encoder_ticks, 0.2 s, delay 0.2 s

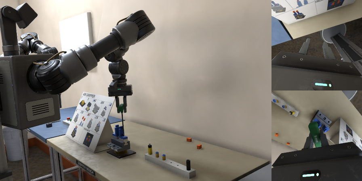R joints 122 30 -121 123 -64 16 -35, 451 -217 223, 0 0 -100, -56 83 0, 21. L joints 120 27 -110 139 -66 13 155, 370 183 227, 0 0 -100, -71 -70 0, 44. Torso joints 764. Base. Camera -523 -1140 500, 76 64 -14, 64 -77 -7
3435,2384,673,3443,1323,2230,1649,21,3411,2356,798,3632,1292,2199,3812,44,764,0,0,2048

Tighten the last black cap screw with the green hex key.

3444,2377,653,3453,1343,2224,1106,0,3412,2356,798,3632,1292,2200,3812,44,764,0,0,2048
